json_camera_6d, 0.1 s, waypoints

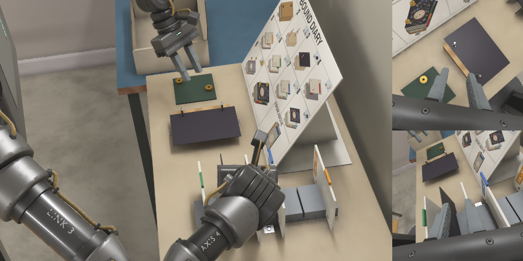R 95 81 1274, 0 -11 99, 100 1 0, 25. L -12 -146 1566, 42 83 36, -69 55 -48, 32. Base. Camera 1100, -9 -72 -69
{"right": {"position": [0.095, 0.081, 1.274], "rotation": [0.008, -0.994, -0.113, 1.000, 0.008, 0.004], "gripper": 0.025}, "left": {"position": [-0.012, -0.146, 1.566], "rotation": [0.595, 0.044, -0.802, -0.685, 0.550, -0.478], "gripper": 0.032}, "base": [0.000, 0.000, 0.000]}

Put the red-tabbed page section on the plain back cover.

{"right": {"position": [0.116, 0.095, 1.267], "rotation": [-0.131, -0.991, -0.015, 0.991, -0.131, 0.017], "gripper": 0.025}, "left": {"position": [-0.012, -0.146, 1.566], "rotation": [0.597, 0.043, -0.801, -0.683, 0.551, -0.480], "gripper": 0.031}, "base": [0.001, 0.000, 0.001]}
